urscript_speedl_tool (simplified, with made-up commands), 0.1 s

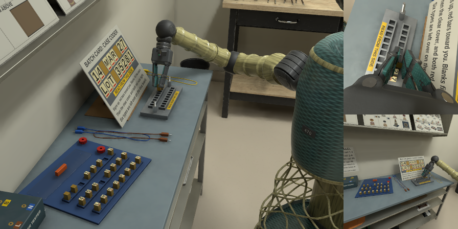R -50 863 1657, -13 85 -51, -97 1 25, 15. Base. Camera 939, 0 52 85, 100 -1 0

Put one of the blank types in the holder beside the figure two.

speedl(in_tool([0.006, -0.010, 0.002, -0.03, 0.01, -0.02]), a=5)
rq_move(236)
set_base([0.000, 0.000, 0.00])
